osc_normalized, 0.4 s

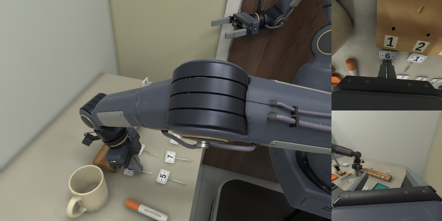R 409 -265 281, 82 55 -15, 55 -83 1, 110. L 529 232 15, -37 -5 -93, 14 -99 0, 2. Camera 349 544 553, 23 -72 -66, -94 -34 3

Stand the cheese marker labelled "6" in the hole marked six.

[0.000, 0.001, 0.000, 0.000, 0.000, 0.000, -1.00, 0.000, 0.001, 0.000, 0.000, 0.000, 0.000, 1.00]
